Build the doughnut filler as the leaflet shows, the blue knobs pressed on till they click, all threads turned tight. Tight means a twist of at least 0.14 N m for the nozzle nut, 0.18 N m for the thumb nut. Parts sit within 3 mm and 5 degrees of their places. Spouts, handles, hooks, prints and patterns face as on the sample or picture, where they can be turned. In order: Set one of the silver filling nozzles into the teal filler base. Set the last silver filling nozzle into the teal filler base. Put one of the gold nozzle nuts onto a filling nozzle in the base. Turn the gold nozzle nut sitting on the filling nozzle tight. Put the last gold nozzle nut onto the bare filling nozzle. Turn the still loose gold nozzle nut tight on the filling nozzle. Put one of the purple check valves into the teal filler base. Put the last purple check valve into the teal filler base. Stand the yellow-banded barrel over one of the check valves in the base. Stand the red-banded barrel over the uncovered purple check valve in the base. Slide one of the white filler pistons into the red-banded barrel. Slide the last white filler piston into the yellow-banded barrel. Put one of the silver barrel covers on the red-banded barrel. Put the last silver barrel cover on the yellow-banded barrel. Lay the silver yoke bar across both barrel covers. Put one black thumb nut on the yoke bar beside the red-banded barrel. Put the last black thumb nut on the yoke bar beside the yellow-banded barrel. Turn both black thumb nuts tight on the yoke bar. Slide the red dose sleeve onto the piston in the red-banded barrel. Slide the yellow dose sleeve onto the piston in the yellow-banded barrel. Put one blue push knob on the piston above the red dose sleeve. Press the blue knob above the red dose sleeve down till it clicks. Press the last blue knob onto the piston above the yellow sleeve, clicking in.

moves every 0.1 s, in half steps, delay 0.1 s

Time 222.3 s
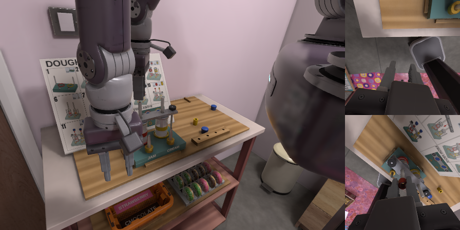C529 R478555376500600500502500600019e525445369 L478574317500600500593500537033e490448310

R503522499
R502532501
R502542501
R502548501
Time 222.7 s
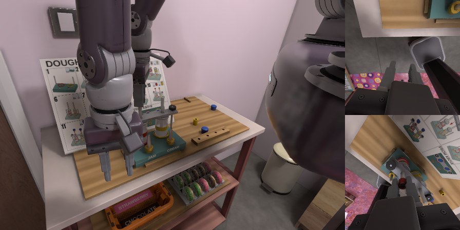C529 R478562376500600500502500600019e523450369 L478574317500600500593500537033e490448310

R503544499
R504536500
R504524500
hold
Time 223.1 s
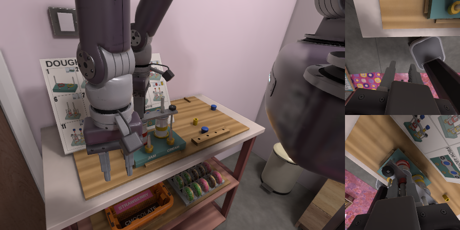C529 R478571376500600500502500600019e520457370 L478574317500600500593500537033e490448310

hold
hold
R502498501500500500510
R502498501500500500508
hold
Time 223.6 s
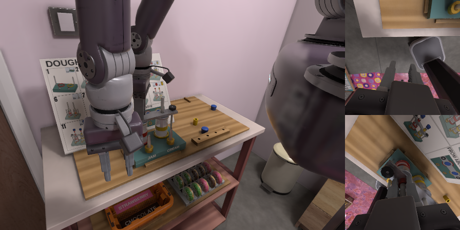C529 R478571376499600500502500600030e520458370 L478574317500600500593500537033e490448310

hold
R503494499
R503480499
R503462499
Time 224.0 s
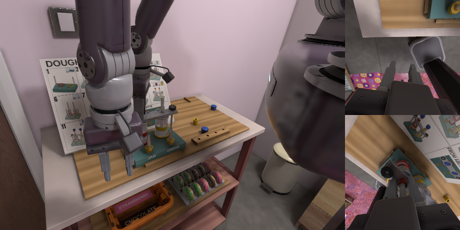C529 R478571376499600500502500600027e520458370 L478574317500600500593500537033e490448310

R500440500
R504428502
R519438512
R538460527498502499500
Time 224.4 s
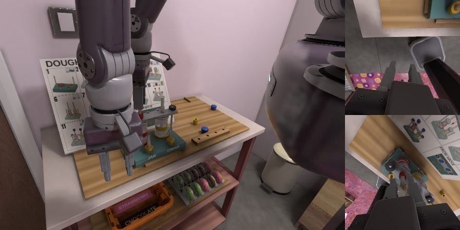C529 R478560376499600501502499600027e523449369 L478574317500600500593500537033e490448310

R557478544
R571490557500502500505
R581498564501502498500
R581502564501502498500
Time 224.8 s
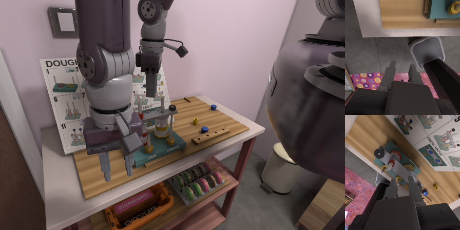C529 R489554385499600500503500600033e530441375 L478574317500600500593500537033e490448310

R580516563
R575532559501502498500
R570552554
R562564549
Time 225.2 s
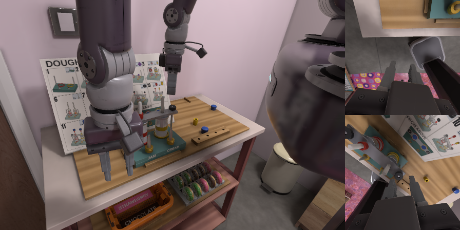C529 R506559400499600500505500600032e536441387 L478574317500600500593500537033e490448310

R561570546502502501500
R559570545
R561572546
R561572546
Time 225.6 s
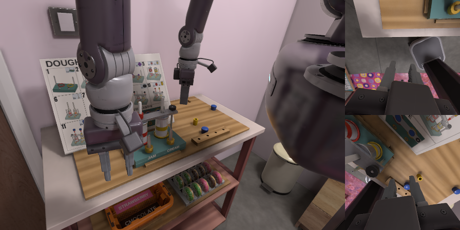C529 R518574410499600500506500600032e538452399 L478574318500600500593500537033e490448310

R559568545502502501500
R553564543
R544554534
R535542524501502498500
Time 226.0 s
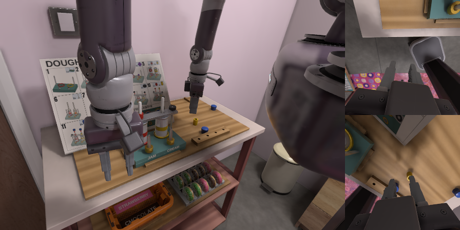C529 R530588420499600500507500600032e543464409 L478574318500600500593500537033e490448310

R520522513
hold
R500498500502500501500
hold
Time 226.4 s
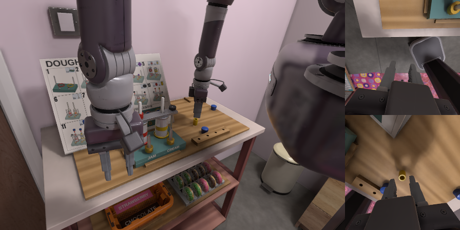C529 R533592423500600500508500600032e544467411 L478574318500600500593500537033e490448310

hold
hold
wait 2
R499498497
hold
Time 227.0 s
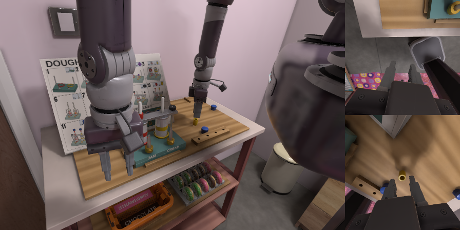C529 R533592423500600500508500600032e544467411 L478574318500600500593500537033e490448310

R501498498
hold
hold
R503514499
R503530499
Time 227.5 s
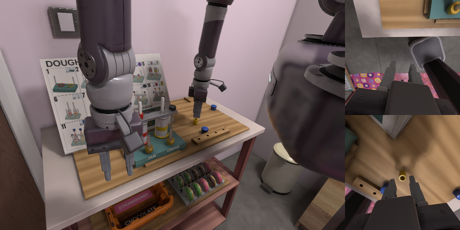C529 R533593422500600500508500600032e544468411 L478574318500600500593500537033e490448310

R503538499
R501534498
R501522498
R501508498
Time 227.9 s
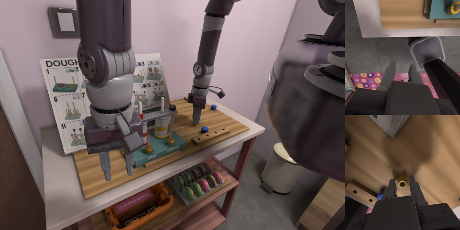C529 R533601423500600500508500600032e543475412 L478574318500600500593500537033e490448310

hold
hold
R501498498500500500482
hold
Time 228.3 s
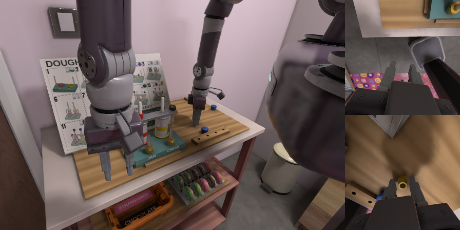C529 R533601422500600500508500600030e543476412 L478574318500600500593500537033e490448310

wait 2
R501496498
R501486498
R499470497
R490450489500498500500
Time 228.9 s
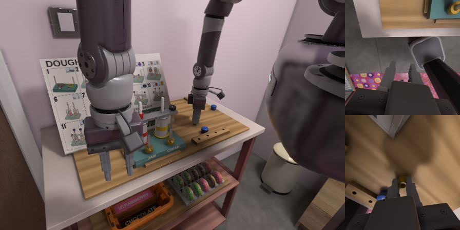C529 R533599422500600500508500600019e543473411 L478574318500600500593500537033e490448310

R475436476
R460428461500496500500
R449424452500494500500
R444420447500494500500
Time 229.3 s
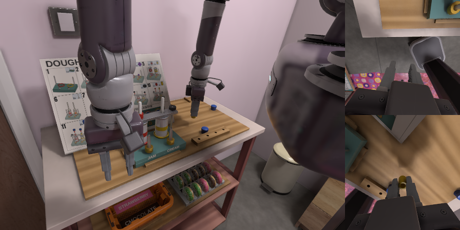C529 R528588418499600501506499600019e541463406 L478574318500600500593500537033e490448310

R443420445498494499500
R443422445498494499500
R442422447498494499500
R442422447497494501500
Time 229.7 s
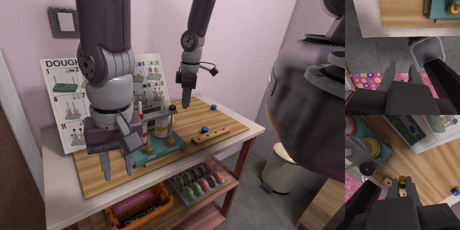C529 R515569405500600501501499600019e536445390 L478574317500600500593500537033e490448310

R441424444497494501500
R440430443498492499500
R441434446498492499500
R450446454
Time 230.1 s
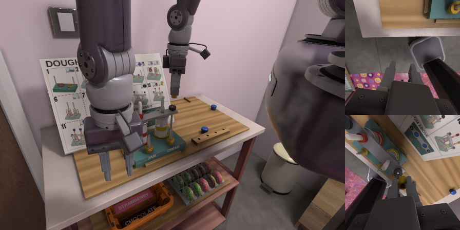C529 R502554394500600501496499600019e536436379 L478574317500600500593500537033e490448310

R465460465499496502500
R482476481
R494490493
hold
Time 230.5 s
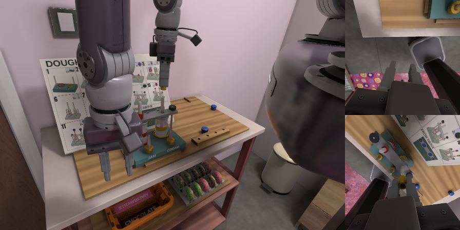C529 R496547387499600501494499600019e536433376 L478574317500600500593500537033e490448310

hold
hold
hold
R503514499
R502528501499500497500
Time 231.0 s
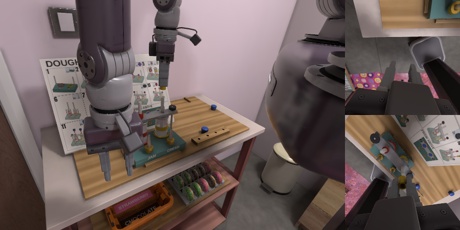C529 R496547387499600500494500600019e536434376 L478574317500600500593500537033e490448310

R502532501
R502528501
R503522499
R503518499
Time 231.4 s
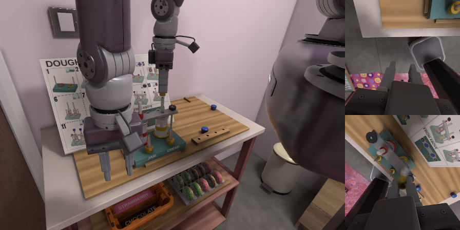C529 R495553388500600500494500600019e533438377 L478574317500600500593500537033e490448310

R503524499
R503538499
R502546501
R502548501
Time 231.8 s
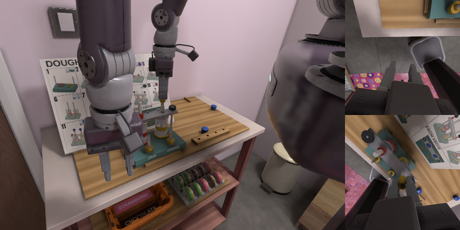C529 R496561388501600500494500600019e529445378 L478574317500600500593500537033e490448310

R503540499
R503530497
R503516499
R503504499
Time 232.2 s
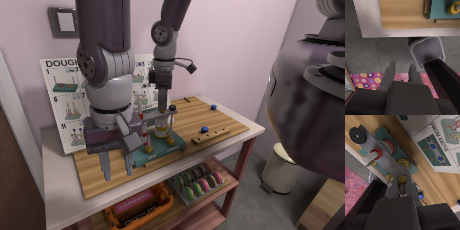C529 R496569388500600500494500600019e527450378 L478574317500600500593500537033e490448310

hold
hold
R502500501500502500510
R502500501500502500509
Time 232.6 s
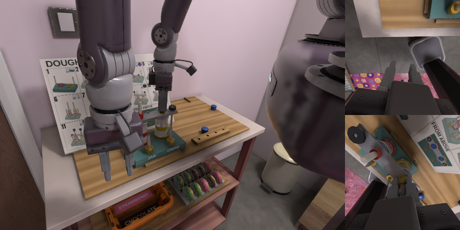C529 R496569388500600500494500600019e527450378 L478574317500600500593500537033e490448310

hold
hold
R501494498
R501482498
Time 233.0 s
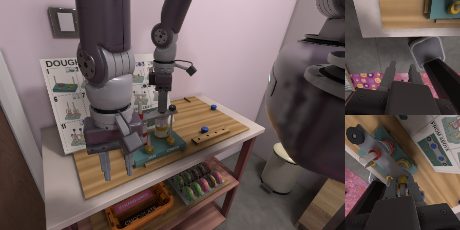C529 R496569388500600500494500600028e527450378 L478574317500600500593500537033e490448310

R503468499
R503450499
R504440502
R517446507501508498500
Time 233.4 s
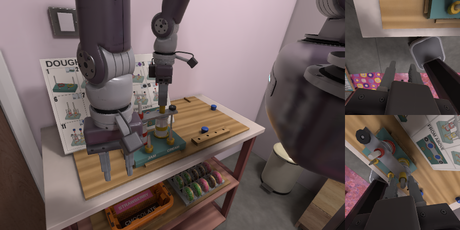C529 R495561388500600500494500600028e529445378 L478574317500600500593500537033e490448310

R534462512501518494500
R550486520500526491500
R560508524498532488516
R564528523498534488500
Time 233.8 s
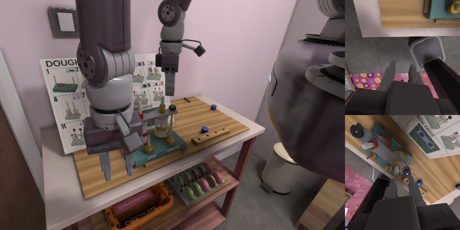C529 R503555391504600500509500600028e534438379 L478574317500600500593500537033e490448310

R564538523498534488500
R564546523498536488500
R564550523496536489500
R562556523496534489500e495544548 Le501500498
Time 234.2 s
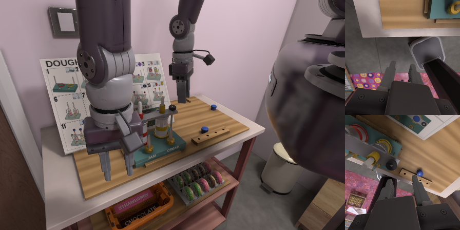C529 R518566397513599495537500593044e535445388 L478574317500600500593500537033e490448310

R563562521496534489500
R563564521496534489500
R560564522495534491500
R561562520494534493500
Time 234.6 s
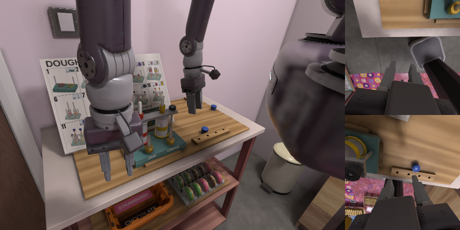C529 R530579402518597487559500581044e535457399 L478574318500600500593500537033e490448310

R560562517494532493500
R550554515496528494500
R538540512496522494500
R521522507499512497500
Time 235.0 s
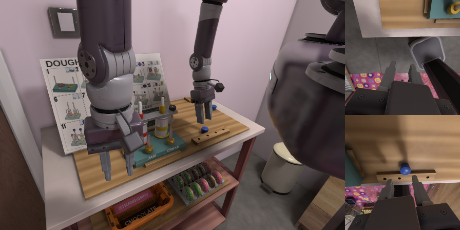C529 R540590406519596479574500568044e539466407 L478574318500600500593500537033e490448310

R508506501500504500500
hold
hold
R498512499
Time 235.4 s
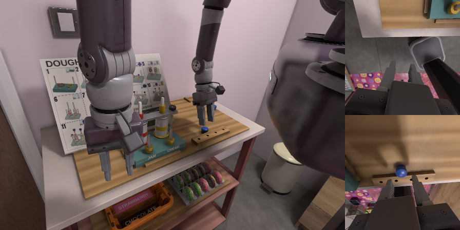C529 R542592406519596478576500565044e541469410 L478574318500600500593500537033e490448310

R497530501
R500536500
R501534498
R501522498502500501500
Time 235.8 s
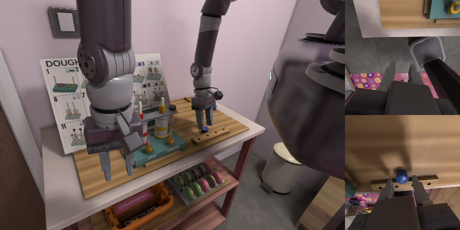C529 R541599407519596478576500565044e540476410 L478574318500600500593500537033e490448310

R503510499
hold
hold
R501498498500500500460
